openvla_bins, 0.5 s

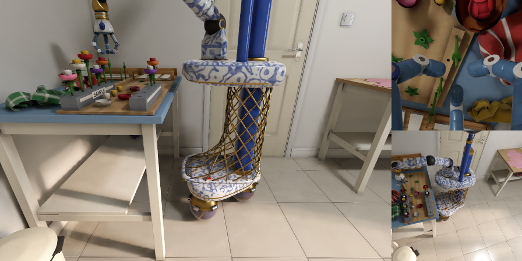R -443 -385 962, -1 92 39, -98 -8 16, 30, tips 0 -23 133, 20 11 133, -20 11 133. Base. Camera 1015, 1 -92 -39

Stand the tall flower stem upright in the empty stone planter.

127 159 140 128 128 128 54 128 128 128 128 128 128 128 128 128 128 128 128
